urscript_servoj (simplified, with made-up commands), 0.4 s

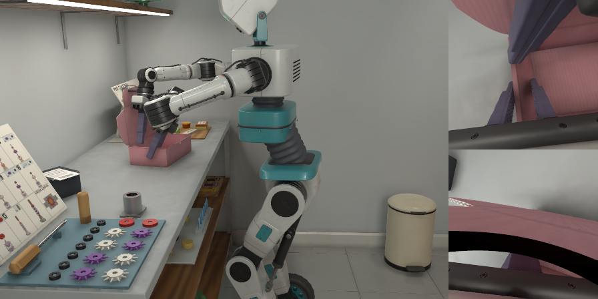R joints 86 -1 -87 61 94 -73 60, 522 129 100, 2 34 -94, 1 -94 -34, 0. L joints 70 39 -85 121 45 -86 81, 475 127 48, 47 -1 -88, 0 -100 1, 31. Torso joints 336. Base. Camera -322 1683 512, 30 -92 -25, -95 -30 -3
right: servoj([1.5024, -0.0198, -1.5186, 1.0622, 1.6404, -1.2678, 1.0507])
right: rq_move(255)
left: servoj([1.2136, 0.6880, -1.4766, 2.1162, 0.7817, -1.5090, 1.4175])
left: rq_move(194)
set_torso([0.336])
set_base([0.000, 0.000, 0.0000])

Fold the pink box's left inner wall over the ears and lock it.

right: servoj([1.5016, -0.0202, -1.5190, 1.0608, 1.6401, -1.2672, 1.0498])
left: servoj([1.2027, 0.6799, -1.4893, 2.1001, 0.7648, -1.5042, 1.4135])
